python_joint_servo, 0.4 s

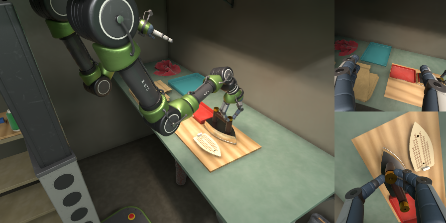R joints -6 17 86 -21 -70 -147, 630 -203 1043, -2 0 -100, -89 45 2, 17, tips 0 -18 145, 12 15 147, -12 16 146. L joints 14 9 142 52 -100 90, 550 222 1359, 82 0 -58, 0 -100 1, 126, tips 0 75 145, 12 -74 147, -12 -74 147. Torso joints 828. Base. Camera -109 -708 1646, 49 68 -55, 79 -61 -4
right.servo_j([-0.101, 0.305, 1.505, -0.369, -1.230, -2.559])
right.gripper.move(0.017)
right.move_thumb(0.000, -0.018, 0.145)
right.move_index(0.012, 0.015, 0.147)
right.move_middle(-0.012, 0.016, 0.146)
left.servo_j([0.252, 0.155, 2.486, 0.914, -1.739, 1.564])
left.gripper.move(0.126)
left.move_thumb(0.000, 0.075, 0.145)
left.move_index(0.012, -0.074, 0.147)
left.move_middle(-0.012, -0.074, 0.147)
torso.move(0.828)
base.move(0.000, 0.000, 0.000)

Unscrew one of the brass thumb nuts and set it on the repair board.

right.servo_j([-0.098, 0.297, 1.515, -0.362, -1.209, -2.579])
right.gripper.move(0.022)
right.move_thumb(0.000, -0.022, 0.145)
right.move_index(0.012, 0.019, 0.147)
right.move_middle(-0.012, 0.019, 0.147)
left.servo_j([0.252, 0.155, 2.485, 0.914, -1.739, 1.564])
